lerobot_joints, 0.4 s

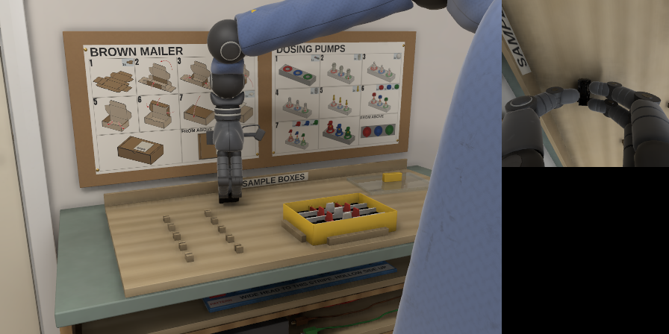R joints 116 10 -118 85 -69 28 3, 837 39 34, -1 1 -100, -94 33 1, 14, tips 0 -21 159, 15 15 161, -15 15 160. Torso joints 482. Base. Camera -125 426 364, 88 -41 -25, -42 -91 -1
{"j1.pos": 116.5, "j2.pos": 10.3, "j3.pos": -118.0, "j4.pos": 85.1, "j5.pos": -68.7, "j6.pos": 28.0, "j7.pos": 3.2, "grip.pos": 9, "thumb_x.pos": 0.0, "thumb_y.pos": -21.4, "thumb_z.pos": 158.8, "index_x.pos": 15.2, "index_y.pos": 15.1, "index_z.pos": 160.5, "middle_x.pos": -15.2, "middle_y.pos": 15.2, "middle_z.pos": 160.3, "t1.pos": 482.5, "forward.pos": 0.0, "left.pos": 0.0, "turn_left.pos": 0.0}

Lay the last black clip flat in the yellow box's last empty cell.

{"j1.pos": 119.7, "j2.pos": 10.3, "j3.pos": -118.0, "j4.pos": 85.5, "j5.pos": -70.0, "j6.pos": 30.7, "j7.pos": 1.9, "grip.pos": 0, "thumb_x.pos": 0.0, "thumb_y.pos": -13.2, "thumb_z.pos": 154.7, "index_x.pos": 15.2, "index_y.pos": 8.2, "index_z.pos": 157.4, "middle_x.pos": -15.2, "middle_y.pos": 10.2, "middle_z.pos": 157.5, "t1.pos": 482.2, "forward.pos": -0.1, "left.pos": 0.2, "turn_left.pos": 0.0}
